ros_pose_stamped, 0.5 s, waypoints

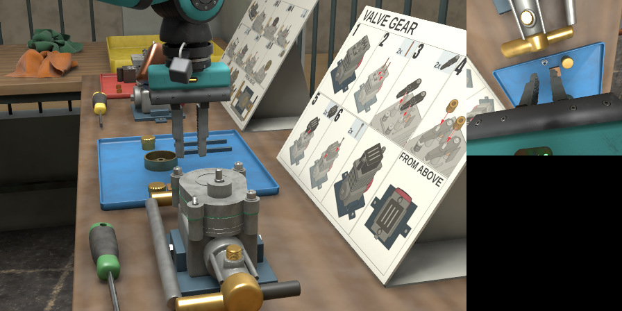R 496 213 83, 0 0 -100, -100 1 0, 21. Camera 395 -604 373, 19 92 -35, 98 -20 0
pose: {position: {x: 0.4962, y: 0.2132, z: 0.0833}, orientation: {x: 0.703, y: -0.711, z: 0.003, w: 0.000}}
gripper: {position: 0.0212}

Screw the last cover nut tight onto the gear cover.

pose: {position: {x: 0.4949, y: 0.2172, z: 0.0197}, orientation: {x: 0.734, y: -0.679, z: 0.003, w: 0.000}}
